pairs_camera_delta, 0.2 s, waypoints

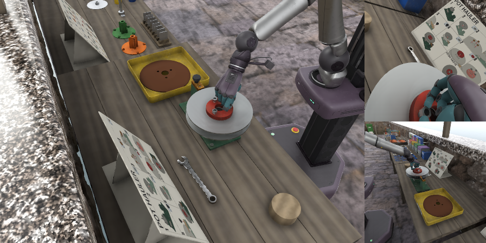R 169 -52 1084, -3 70 71, -51 60 -61, 5, tips 17 32 106, 19 60 108, 7 45 63, -10 43 56, -22 42 50. Base. Camera 1674, 1 -68 -73

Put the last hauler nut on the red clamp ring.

position x=+0 y=+2 z=+3 rotation rx=+0.0 ry=+0.1 rz=-0.1 grip=-5 thumb thumb_x=+0 thumb_y=+5 thumb_z=-2 index index_x=+1 index_y=-7 index_z=-3 middle middle_x=+0 middle_y=+0 middle_z=+0 ring ring_x=+0 ring_y=-1 ring_z=+0 little little_x=+0 little_y=+0 little_z=+0
